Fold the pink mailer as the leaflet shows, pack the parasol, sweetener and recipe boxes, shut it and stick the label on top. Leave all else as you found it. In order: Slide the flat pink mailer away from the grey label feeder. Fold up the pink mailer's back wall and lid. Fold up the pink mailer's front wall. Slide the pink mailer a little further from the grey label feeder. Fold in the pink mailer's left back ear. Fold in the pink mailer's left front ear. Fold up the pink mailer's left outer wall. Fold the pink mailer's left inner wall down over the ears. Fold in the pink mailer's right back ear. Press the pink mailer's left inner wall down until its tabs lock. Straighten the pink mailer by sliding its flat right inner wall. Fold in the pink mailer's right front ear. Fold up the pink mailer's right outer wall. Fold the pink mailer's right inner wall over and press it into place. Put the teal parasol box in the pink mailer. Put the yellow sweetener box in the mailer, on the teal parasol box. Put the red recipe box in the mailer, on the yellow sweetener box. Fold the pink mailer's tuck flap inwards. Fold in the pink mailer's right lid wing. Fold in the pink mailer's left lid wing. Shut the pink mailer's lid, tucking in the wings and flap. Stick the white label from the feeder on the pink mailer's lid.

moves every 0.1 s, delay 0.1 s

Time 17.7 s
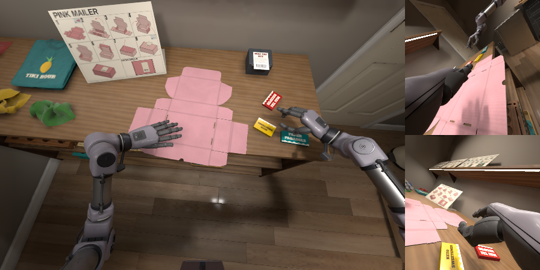C568 R581641316447577535462441571016t548560608i527614621m505569622r487570622l467571611e630604205 L454652298526595518412531465028t555396574i530360601m505346602r480356598l456380589e412647211 E500569

Rt494515484i501506496m500488493r501487495l503488498
Ri501506496m500488493r501488494l502488497 Lt501500500
Ri501506496m500489492r501488493l502488496 Lt499500500
Rm500490491r501489493l501494497
Ri501506496m500490491r501489492l502489495
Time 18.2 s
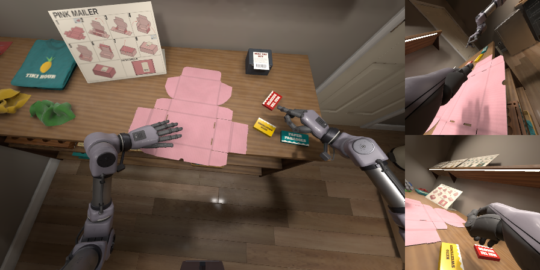C568 R581641316447577535462441571000t542583585i528620617m505549612r489549613l471550608e630604205 L454652298526595518412531465028t556396574i530359601m505346602r480356598l456380589e412647211 E500569

Ri501506496m500491491r501490491l502489494
Rt501500501m500492490r501491491l502490494
Rt501500502i501505496m500493490r501491490l502490493
Ri501505496m500494490r501492490l502491493
Rt499500499i501505496m500494490r500493490l501493494
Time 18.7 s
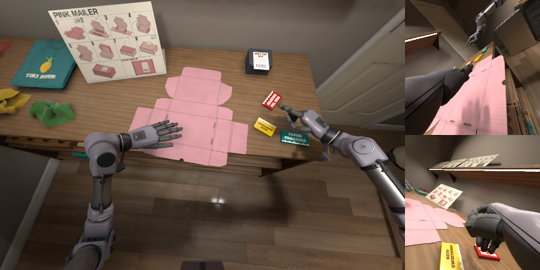C568 R581641316447577535462441571000t542584585i528627613m505534596r490532599l474535599e630604205 L454652298526595518412531465028t555396574i530359600m505346602r480356598l456380588e412647211 E500569

Rm500495490r500494489l501496495
Ri501505496m500498492r500496491
Ri501505496m500500494r500498493l500499497
Ri501505495m500501495r500499494l500499497
Ri501505495m500501495r500500495l500499497
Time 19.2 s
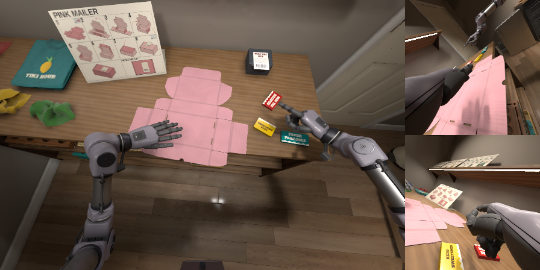C568 R581641316447577535462441571000t541584585i529634607m505529581r491523584l476527591e630604205 L454652298526595518412531465028t555396574i530359600m505346602r480356598l456380588e412647211 E500569

Rm500502496r500501496l500499497
Ri501505495m500502496r500501496l500502499
Ri501505495m500502496r500501496l500499496
Ri501504495m500502496r500502496l500499496 Li500500499
Ri501504495m500502497r500502496l500498495
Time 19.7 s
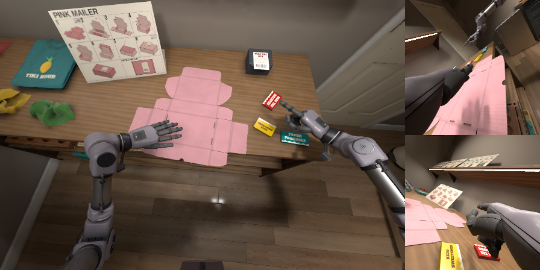C568 R581641316447577535462441571000t541584585i530640602m505531574r490524576l476527587e630604205 L454652298526595518412531465028t555396574i530359600m505346602r480356598l456380588e412647211 E500569

Ri501504495m500503497r500502496l500499496 Li500500499
Rm500503497r500502496l500499496 Li501496495
Ri501504495m500503497r500502496l500500496
Ri501504495m500503497r500502497l500500496
Rm500503497r500502497l500500496
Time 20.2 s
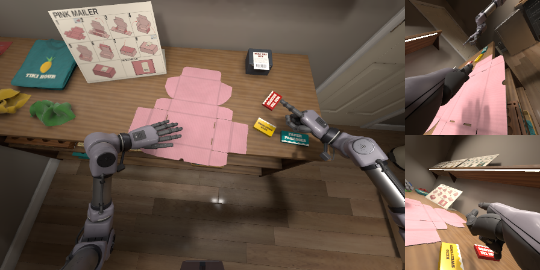C568 R581641316447577535462441571000t541584585i530643598m505536568r490528569l476525579e630604205 L454652298526595518412531465028t555396574i530361602m505346602r480356598l456380588e412647211 E500569

Ri500501498m500503497r500502497l500500496
Rr500503497l500500496
Ri500498502r500503497l500501496
Ri500498502m500501499r500503497l500501497
Rr500503497l500501497
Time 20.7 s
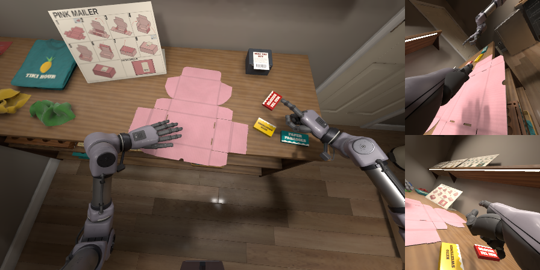C568 R581641316447577535462441571000t541584585i530644595m505540564r489532563l476526572e630604205 L454652298526595518412531465028t555396574i530360601m505346602r480356598l456380588e412647211 E500569

Ri500499501r500503497l500501497
Rr500503497l500501497
Rr500503498l500501497
Rl500501497
Rl500501497
Rl500501497
Rl500502497
Rl500502497
Rl500502497
Rl500502497
Rl500502497 Ll500500499
Rl500502497 Ll500499498
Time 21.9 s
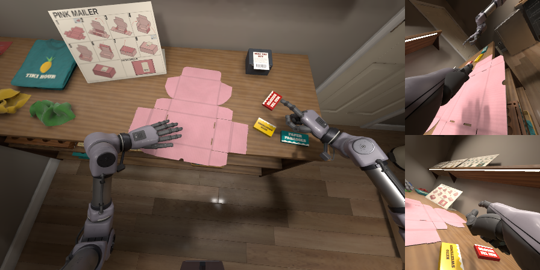C568 R581641316447577535462441571000t541584585i530643597m505540564r489538559l474531559e630604205 L454652298526595518412531465028t555396574i530360601m505346602r480356598l456380588e412647211 E500569

Rl499502498 B500498503
Rl499502498 B498491512
Rl499502498 B495480526
Rl499502498 B493468542
Rl500502498 B491459554
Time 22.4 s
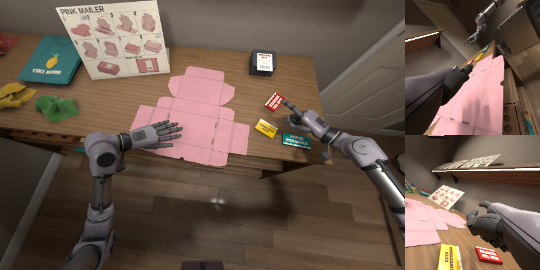C568 R581641316447577535462441571000t541584585i530643597m505540564r489538559l473535556e630604205 L454652298526595518412531465028t555396574i530360601m505346602r480356598l456380589e412647211 E500569

B490451564
B489445571
R501500500 B489441577
B489441577
B489445572
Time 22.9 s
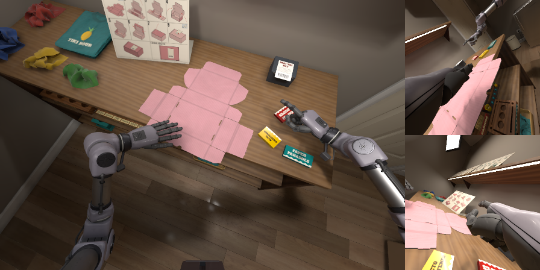C568 R581641316447577535462441571000t541584585i530643597m505540564r489538559l473536554e627604202 L454652298527595518412532465028t555396574i530360601m505346602r480356598l456380589e409647214 E500569

L498500501500500501500 B490449567
L500500500 B491456558
B492465547
B494476532
B497487518
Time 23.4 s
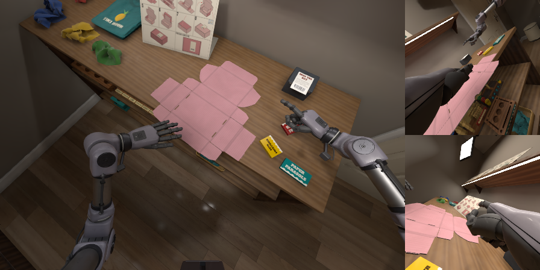C568 R581641316447577535462441571000t541584585i530643597m505540564r489538559l473536554e629604204 L454652298526595518412531465028t555396574i530360601m505346602r480356598l456380588e410647212 E500569

hold
hold
hold
hold
hold
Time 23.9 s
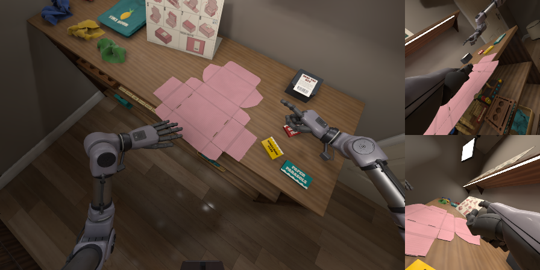C568 R581641316447577535462441571000t541584585i530643597m505540564r489538559l473536554e630604205 L454652298526595518412531465028t555396574i530360601m505346602r480356598l456380588e412647211 E500569

hold
hold
R498514503500499500500 L502515500
R497527505500498500500 L503529500
R495535506500498500500 L503537500500501500500
R496533506500498500500 L503535501
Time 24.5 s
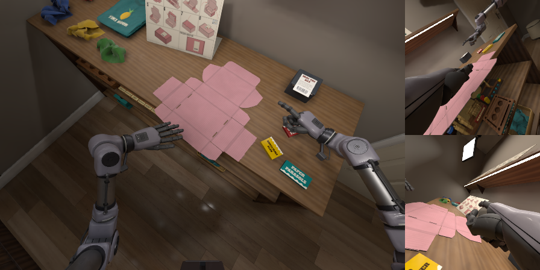C568 R580647317446577534461441571000t541584585i530643597m505540564r489538559l473536554e625612205 L455658298526595518412531465028t555396574i530360601m505346602r480356598l456380588e415649209 E500569

R496533507500498500500 L504535501
R496532506500498500500 L504534500
R497521503500498499500 L503528500
L501520501500500500500
R501500501 L501516501
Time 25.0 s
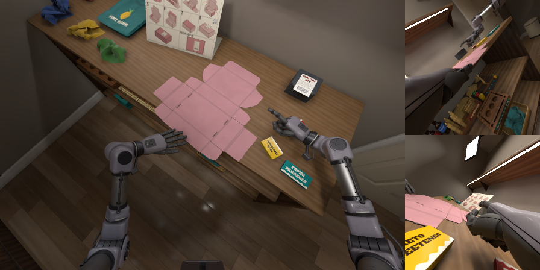C568 R578662320444577532459441569000t541584585i530643597m505540564r489538559l473536554e613627210 L457676299526595518411531466028t555396574i530360601m505346602r480356598l456380588e423651205 E500569

R500500500 L501516501
L501517501i500497496m500502503
L501516500m500504504
L501512500m500504504
Lm500504505r500502503
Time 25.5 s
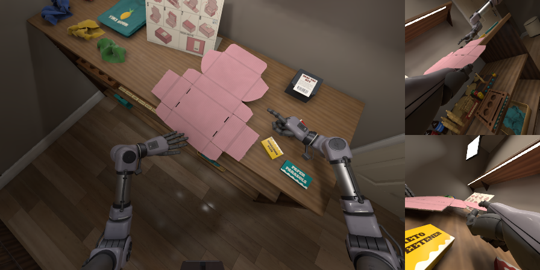C568 R578663320445577532458441569000t541584585i530643597m505540564r489538559l473536554e613628210 L457683299528594518412532466029t555396574i530360601m505344599r480354595l456380588e425651205 E500569

Lm500503504r500502503
hold
Lm500503503
R498500503 Lm500503503
R488500514500496500500
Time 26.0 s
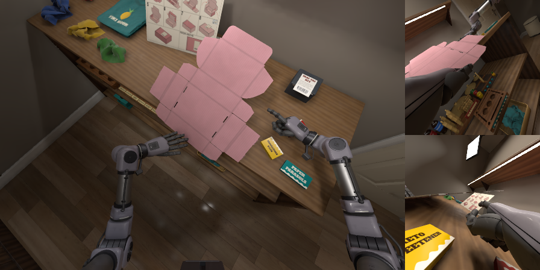C568 R578662320445577532458441569000t541584585i530643597m505540564r489538559l473536554e613627210 L457684299527594518412532466028t555396574i530359601m505347602r480355597l456379587e425651205 E500569

R476500528500491500500 Lr500501501
R469499536500489500500
R468499537499489500500 Lr500501501
R468499535499490500500 Lr500502502
R468499534500491500500 Lm500501502
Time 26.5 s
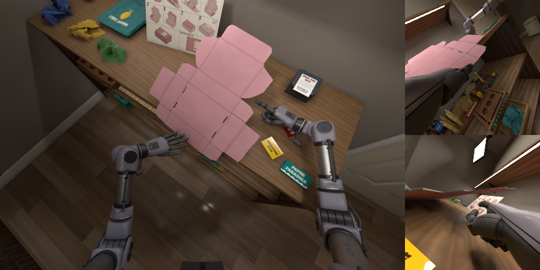C568 R566663333440577524449441563000t541584585i530643597m505540564r489538559l473536554e597636229 L457685299527595518411532466028t555396574i530359600m505347603r480355597l456379587e426651205 E500569

R467500534500493499500 Ll500500499
R467501535500494499500 Lm500501501
R467501534500494499500 Lm500503503
R469500532500494500500 L500497501m500502502r500501501l500500499
R480500523500494500500 L502481504m500501500
